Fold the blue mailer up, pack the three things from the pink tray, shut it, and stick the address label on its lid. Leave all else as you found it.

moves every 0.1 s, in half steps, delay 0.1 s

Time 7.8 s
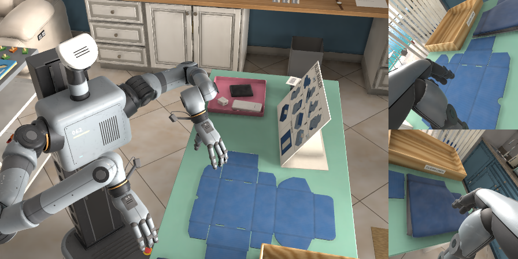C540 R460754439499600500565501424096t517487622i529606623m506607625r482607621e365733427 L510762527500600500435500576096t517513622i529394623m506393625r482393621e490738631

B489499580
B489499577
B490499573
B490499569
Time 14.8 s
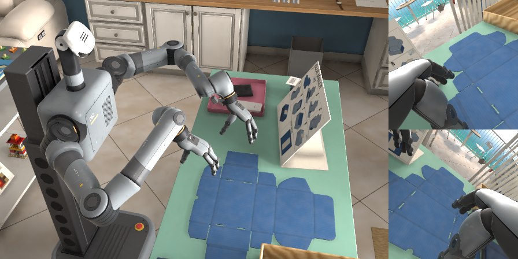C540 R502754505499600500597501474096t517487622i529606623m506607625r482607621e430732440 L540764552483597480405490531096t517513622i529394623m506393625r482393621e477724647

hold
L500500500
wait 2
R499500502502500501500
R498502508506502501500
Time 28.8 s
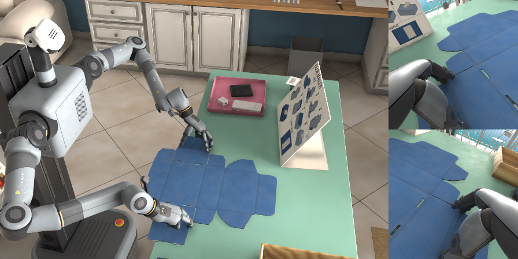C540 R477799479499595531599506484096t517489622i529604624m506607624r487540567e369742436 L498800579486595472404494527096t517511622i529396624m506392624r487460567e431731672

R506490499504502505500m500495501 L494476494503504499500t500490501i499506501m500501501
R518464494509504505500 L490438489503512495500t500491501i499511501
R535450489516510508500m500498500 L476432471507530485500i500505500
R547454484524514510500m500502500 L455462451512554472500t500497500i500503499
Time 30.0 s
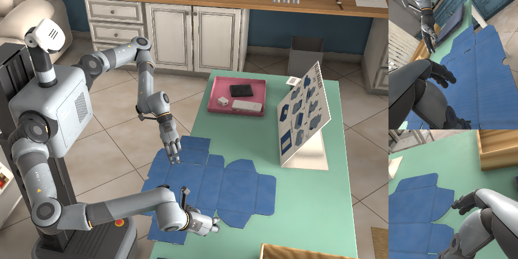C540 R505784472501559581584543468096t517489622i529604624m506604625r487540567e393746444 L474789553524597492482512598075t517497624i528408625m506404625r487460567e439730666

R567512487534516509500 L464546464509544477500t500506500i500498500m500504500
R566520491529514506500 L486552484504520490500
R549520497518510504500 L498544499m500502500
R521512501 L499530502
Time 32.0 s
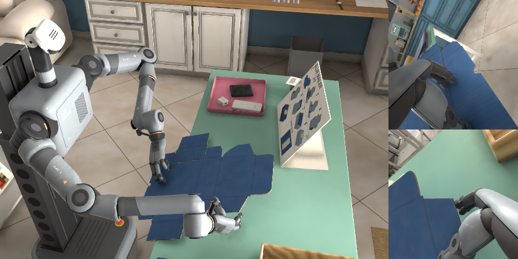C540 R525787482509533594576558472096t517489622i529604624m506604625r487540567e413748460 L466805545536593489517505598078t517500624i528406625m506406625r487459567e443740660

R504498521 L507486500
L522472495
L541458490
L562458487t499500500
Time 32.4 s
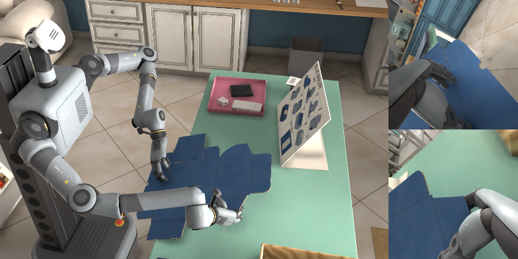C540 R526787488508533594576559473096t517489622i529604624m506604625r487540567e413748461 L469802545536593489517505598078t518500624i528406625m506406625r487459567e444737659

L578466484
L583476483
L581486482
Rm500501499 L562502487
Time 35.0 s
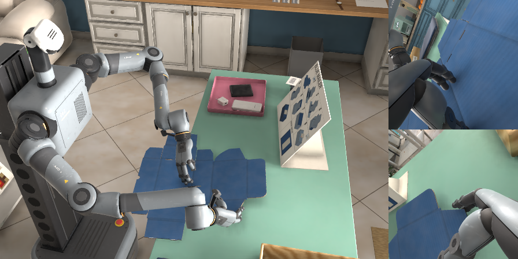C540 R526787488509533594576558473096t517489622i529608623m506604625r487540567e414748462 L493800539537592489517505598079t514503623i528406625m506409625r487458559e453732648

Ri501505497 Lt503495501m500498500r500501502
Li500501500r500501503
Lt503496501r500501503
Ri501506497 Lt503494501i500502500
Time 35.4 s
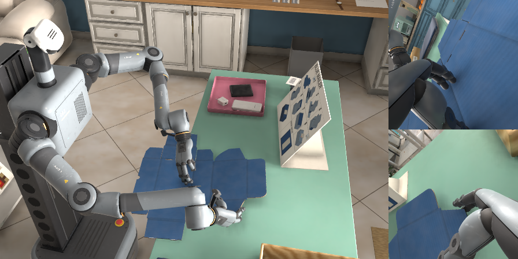C540 R526787488509533594576558473096t517489622i530611621m506604625r487540567e414748462 L493800539537592489517505598080t514503623i528406625m506407625r487459561e453732648

Lr500500501
Lt503495501
Ri501505497 Li500501500r500500501
Ri501505497 Lt503496501
Ri501505497 Lr500500501
R501504503501500503500i501505497 Lm500499500r500500501
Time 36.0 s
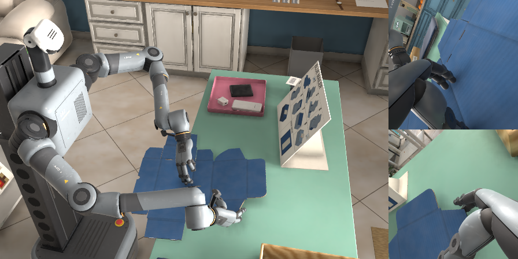C540 R526787488509533594576558473096t517489622i530614620m506604625r487540567e414748462 L493801539537592489517505598081t514503623i528406624m506407625r487460563e453732648

R493504512502500504500i501505497 Lt503496501r500500501
R486504519504498505500i501505497m500499500 Lr500500501
R485506521504496505500i501505497 Lr500500501
R490508524i501505497
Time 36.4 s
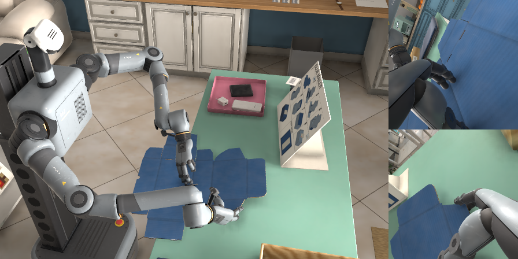C540 R523786491508531595575561474096t517489622i530618618m506605625r487540567e411749460 L493801539537592489517505598081t514504623i528406624m506406625r487460564e453733648

R490512531503496502500i501505497 Lt503496501r500500501
R489512538i501505497
R490512543503494502500i501505496
R491510541i501505496
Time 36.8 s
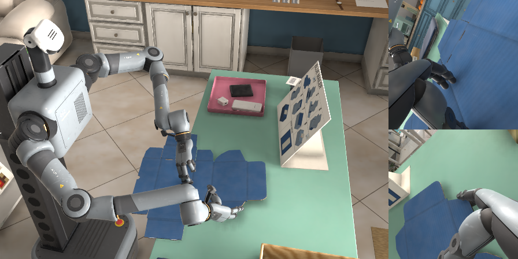C540 R522787494508531595576560474096t517489622i532630610m506613622r487540567e409751458 L493801539537592489517505598082t514505623i528407624m506406625r487460565e453732648

R494508536i501505496 L505530508
Ri500503497
R499508525i500500499 L505530508
Ri500499501
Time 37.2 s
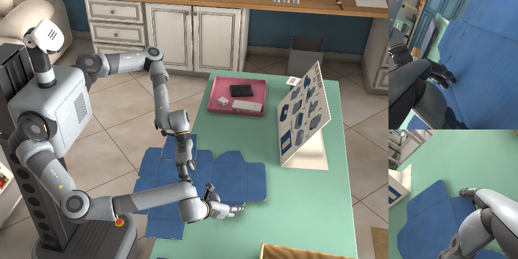C540 R521787496507532594576559474096t517489622i532636604m506618620r487540567e408752458 L493800539537592489517505598082t515506623i528408624m506406625r487460565e453732648

R501506517i500498502
R509504505
R516502493505496503500i500499501
R519500484502500501500m500487504 L504530505
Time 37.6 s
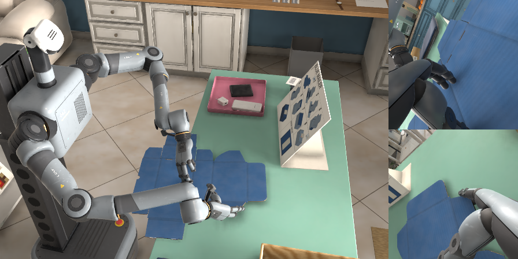C540 R522788496506531595576560475096t517489622i532634606m506615622r487540567e409752459 L493800539537592489517505598082t515505623i528407624m506406625r487460565e453732648

R521500478502502504500i499501500m501494502
R522498471503506507500i500501499m500497501
R522498469504510512500m500497500 L502526504
R521498473507514519500 L501518506
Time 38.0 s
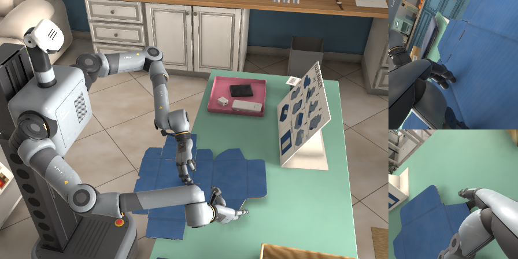C540 R525787491508530595573563474096t517489622i532634606m506606625r487540567e413750462 L493800539537592490517504599081t515504623i528406624m506406625r487460565e453733648

R520498482509516524500m500498500 L495512509498498503500
R517498492513518529500 L484512514498494503500t502496501
R512496500515520533500 L472510518499490502500t503496501m500501500r500500499
R509494505516520535500 L468510522499488502500
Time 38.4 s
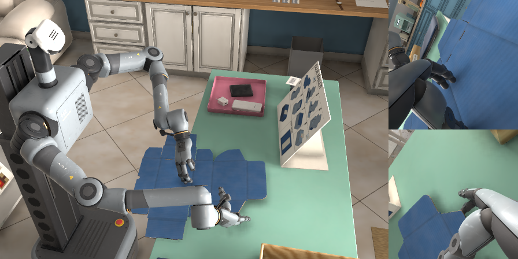C540 R529786487515524596556578472096t517489622i532634606m506604625r487540567e418746465 L492801541537592490514505599079t512501623i528405624m506406625r487460565e452733650

R509494505513516529500 L473514521499490502500t504497501i500502501
R507498504 L485524512499494502500r500500499
L493530507t505499500
Lt506497501m500501500
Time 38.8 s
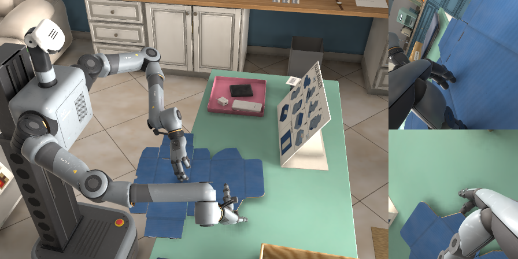C540 R531784488521519596541587474096t517489622i532634606m506604625r487540567e422742469 L488801543539592492508506599076t511499624i528406625m506407625r487459564e449736654

Lt506495501i500504500m500502500r500500498
Lt506497501i500503500m500501500r500500497
Lt506498501i500502500r500499498
Lm500499500
Lt507499501r500500501
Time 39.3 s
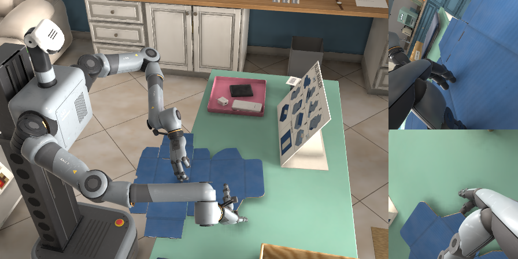C540 R531785488520520596541587473096t517489622i532634606m506604625r487540567e422742469 L488801543539592492508506600076t510499623i528405624m506408625r487459562e448737654

Lt507500501m500498500
R500502500 Lr500501502
hold
R503502499 Lr500500502
Lt507498501m500501500r500500501
R502502501 Lt507497501r500500499
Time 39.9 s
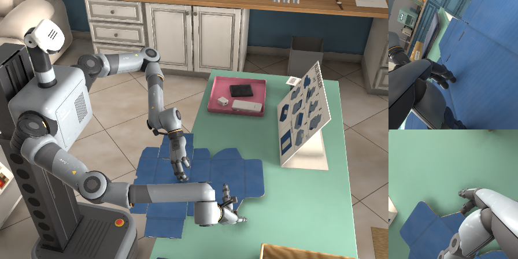C540 R530785488520520596541587473096t517489622i532634606m506604625r487540567e421742468 L488801543539592492508506600077t510499623i528406624m506407625r487460564e448737654

R495502509
R488502516498498499500
R484502518498496499500e476508474 Lt507499501
R485502521499496497500
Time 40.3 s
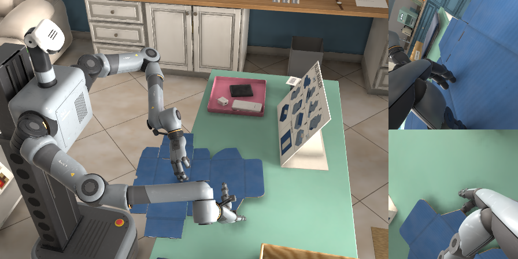C540 R529785490520520596542587473096t517489622i532634606m506604624r487540567e419744466 L488801543539592492508506600076t510499623i528405624m506407625r487460563e448737654

R487502525498494496500 Lm500499500
R489500526497492493500 Lt507500501r500500501
R493496526497492493500
R496492526495490492500 Lt507498501m500501500
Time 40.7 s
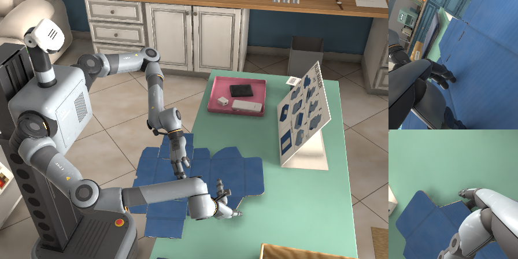C540 R525784495517521596546585473096t517489622i532634606m506605624r487540567e415746462 L488801543539592492508506600077t510499623i528406624m506407625r487460563e448737654

R496488526495490490500 Lt507496501i500503501m500502500r500500499
R498486527496488488500 Lt507494501r500499498
R497482524495486485500 Lr500500497
R493476524493482484500i500501499 L497530505t506495501r500500497
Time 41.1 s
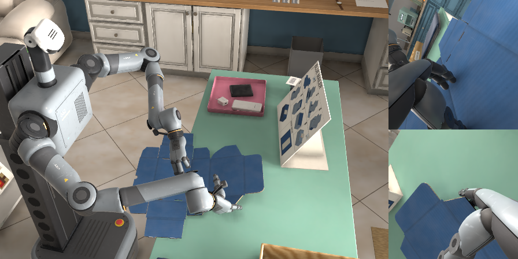C540 R524782499512525596553580473096t517489622i532635605m506606624r487540567e413746460 L488801543539592491508506600076t511500623i528406625m506408625r487459563e448737654

R490474520492482483500 Lt506495501r500499498
R490472517493482481500i500501499 Lt506496501i500502500m500499500r500499500
R493480515497486486500i500501499m500493502 Li500501500
Lt505497501r500500502
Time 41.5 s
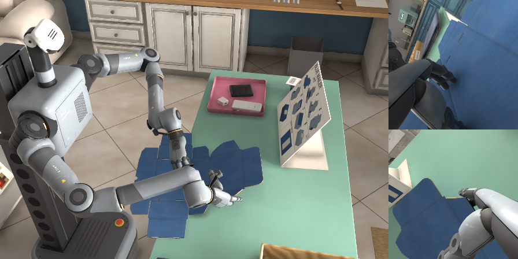C540 R521777502504531595566571474096t517489622i532635605m506609623r487540566e411746458 L488801543539592492507506600077t511501623i528407625m506408625r487459560e448737654

Rm499493502 Lm500499500r500501502
Ri500501499m499493502 Lt505497501r500501502
Rm499493501 Lt505498501i500499500r500501502
R500490504502494497500i500501498m499493501
R494480501500492493500m499492502 Lt505497501i500500501
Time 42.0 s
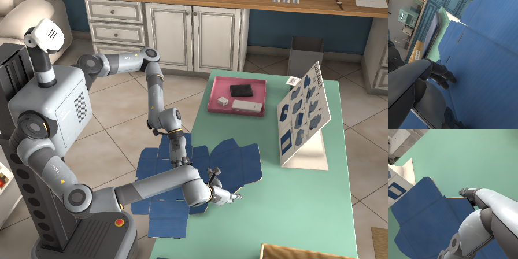C540 R521776502503531595568569475096t517489622i532636604m506609624r487540566e411746458 L488801543539592492507506600078t511502623i528407625m506407625r487460563e448737654

R485470502497492486500m499493502 Lt505496501i500501500
R474466505494492482500m500496501 Lt505495501m500501500r500499499
R464464506492492479500e456494461 L496530507502500504500t506492501i500503500m500503500r500499498
R458464507491492476500e451492458 Lm500502500r500500497
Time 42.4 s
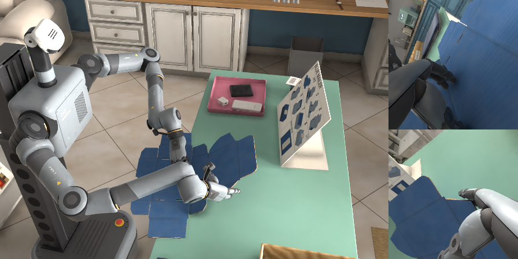C540 R517770503501534594575562476096t517489622i532634606m506607624r487540567e407745454 L488801543539592492507506600078t511501623i528407625m506407625r487460563e448737654

R451466507491492476500 Lt506495501i500502501r500500497
R446468507490490475500 L497530505t506496501m500499500r500500499
R443474505488488474500 Lt506497501i500502500m500498500
R440480503486488473500 Lt506498501r500500502
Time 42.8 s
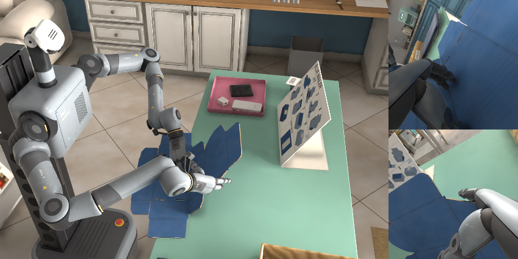C540 R506763504503542591586545476096t517489622i532634606m506607624r487540567e395744445 L488801543539592492507506600076t511500623i528406625m506409625r487459560e448737654

R440488503486490473500 Li500501500r500500502
R441492504485490474500 Lt506498501m500499500r500500502
R441496504487490476500 Lr500500502
R445500502489492479500 Lt506498501
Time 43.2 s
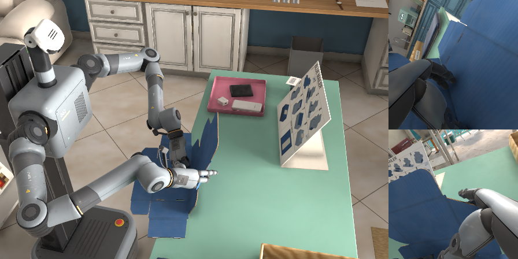C540 R493759504506551586595524479096t517489622i532634606m506607624r487540567e381742439 L488801543539592492507506600078t511501623i528406625m506407625r487459562e448737654

R466500502494494487500 Lr500500502
hold
R503504502500498500500 Lt506499501
hold
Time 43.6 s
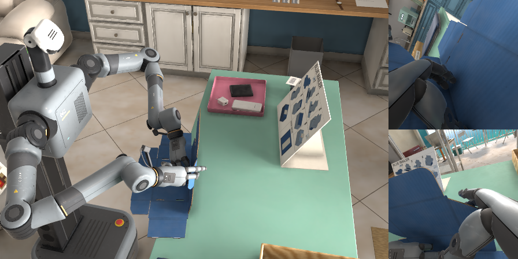C540 R484759505509555583598512481096t517489622i532634606m506607624r487540567e372740436 L488801543539592491508506600078t511501623i528407625m506407625r487459565e448737654

hold
R543506496508504514500 Lr500501501
R583512495514508530500 Li500499500m500499500
R600522493519510538500 Lt506500501
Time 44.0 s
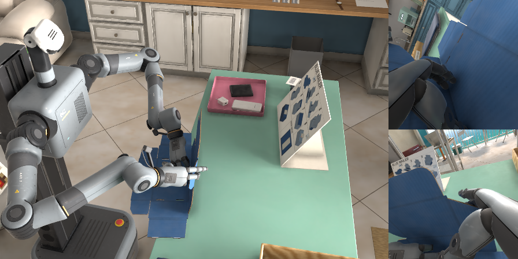C540 R487759504508554584597515481096t517489622i532634606m506606624r487540567e376741437 L488801543539592492508506600078t511501623i528407625m506407625r487459565e448737654

R597528491520512540500 Lm500498500r500500501
R588536491520512540500 Li500498500
R579538490518512539500 Lt507501500
R568542485516514535500 Lt509501500
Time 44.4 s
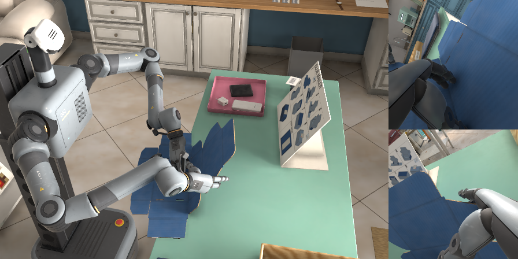C540 R505763503501544590589541479096t517489622i532634606m506604625r487540567e397745446 L488801543539592492508506600079t511501623i528407625m506405625r487460566e448737654

R557540479514512530500 Lt510501500i500498500
R541536464508508521500 Lt511501501i500498500
R526530450503504511500 L497526505t512501501
R513520428498498503500 L498510503503500507500t513501501i500497500e504490498
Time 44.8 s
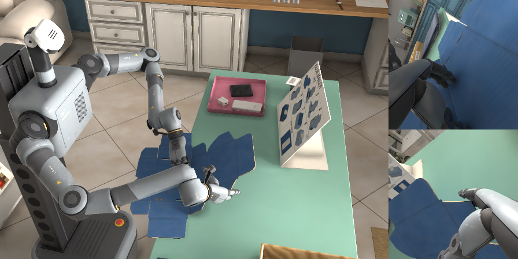C540 R518771499499532595573565479096t517489622i532634606m506604625r487540567e409744455 L488801543539592491508506600079t511501623i528406625m506405625r487460566e448737654

R504512413495494497500 L499496497503500511500t514501501e510472495
R497506405493492493500 L504494479504502521500t513501500i500499500
R494504407493492493500 L509498463506506529500i500501500
R497500440 L513500456506508532500t503498500
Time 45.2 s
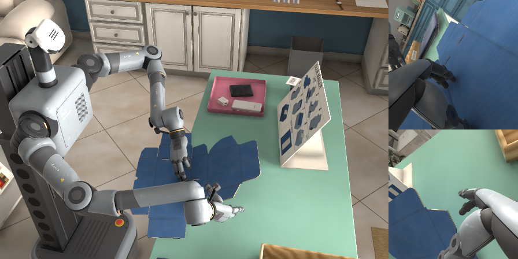C540 R519774481496534594575564480096t517489622i532634606m506604625r487540567e413741457 L488800542531595494509503600083t522504624i528404625m506405625r487460566e451731651

R499502478497498498500 L515500460506508529500t502498500i500501500
L517498473503510518500t495498501
L518498485500510504500t492499500
L522498490498508499500t492500500
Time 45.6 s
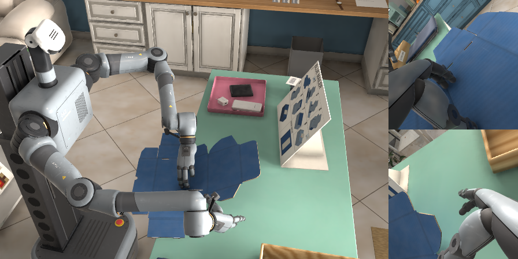C540 R519774473494537593576561480096t517489622i532634606m506604625r487540567e415739458 L490800534512599497515501599081t525502624i528405625m506405625r487460566e458728638

L524500491500508500500
L524500491500508500500
L522502490500508500500t498500500
L523502493500508500500
